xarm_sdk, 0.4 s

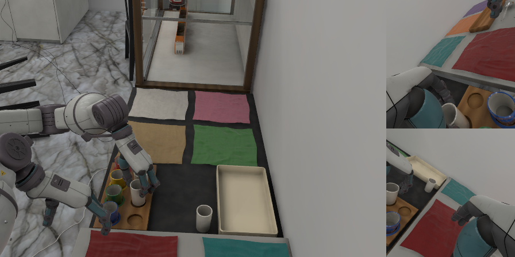R 636 -9 188, 0 0 -100, 100 0 0, 119, tips 21 -14 152, 30 130 154, 6 130 155. L 747 223 90, 0 -1 -100, -82 57 -1, 39, tips 21 -27 153, 30 -86 155, 5 -86 154. Base. Camera 903 -613 927, 1 81 -58, 100 3 5
right.set_servo_cartesian([636.1, -8.7, 187.9, -180.0, 0.0, 90.0])
right.set_gripper_position(850)
right.move_thumb(21.3, -13.5, 151.9)
right.move_index(30.0, 129.6, 153.6)
right.move_middle(5.7, 130.2, 154.5)
left.set_servo_cartesian([747.3, 223.1, 90.5, -179.7, -0.2, -124.6])
left.set_gripper_position(279)
left.move_thumb(21.0, -26.6, 153.2)
left.move_index(29.6, -86.3, 154.7)
left.move_middle(5.3, -85.9, 154.1)
base.move(0.0, 0.0, 0.0)

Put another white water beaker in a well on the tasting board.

left.set_servo_cartesian([747.4, 223.5, 78.4, -179.7, -0.1, -124.6])
left.set_gripper_position(172)
left.move_thumb(21.5, -35.7, 151.9)
left.move_index(29.3, -79.7, 153.5)
left.move_middle(5.5, -84.3, 154.1)
